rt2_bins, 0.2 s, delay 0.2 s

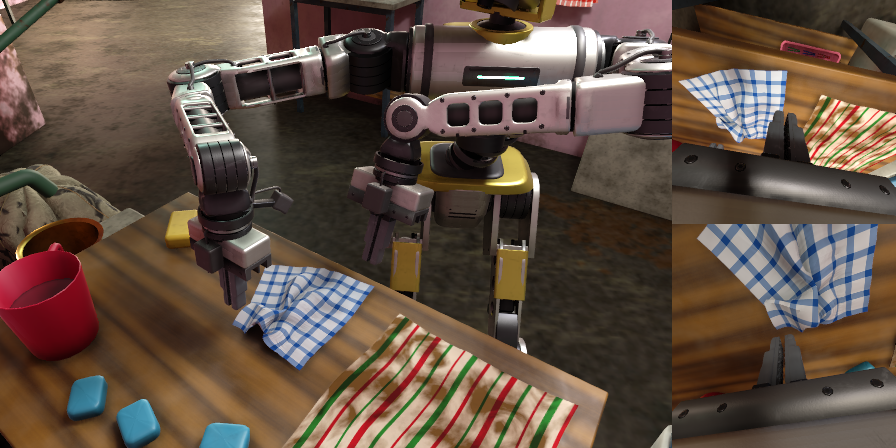R 435 -377 63, 7 -5 -100, 50 86 0, 5. L 348 -184 90, 29 -20 -94, 52 85 -2, 4. Camera 888 -162 547, -79 -12 -60, -13 99 -2

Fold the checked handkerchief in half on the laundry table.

0 128 128 109 128 128 128 255 127 125 106 128 127 125 255
